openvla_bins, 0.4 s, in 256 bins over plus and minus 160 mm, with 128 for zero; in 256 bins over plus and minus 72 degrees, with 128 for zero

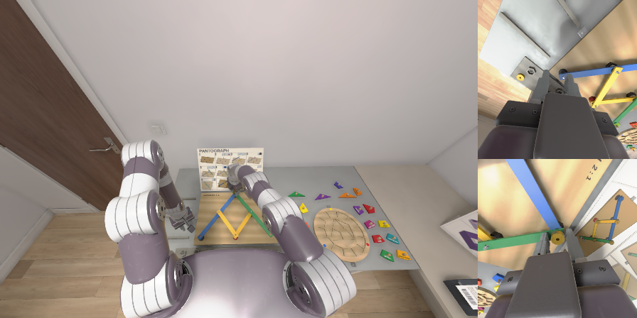R -25 208 1019, 0 67 74, -62 -58 53, 35. L -261 335 805, 0 67 74, 82 -43 38, 32. Base. Camera 951, 0 -67 -74

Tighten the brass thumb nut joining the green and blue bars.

128 128 128 128 154 158 1 128 128 128 128 128 128 87 128 128 128
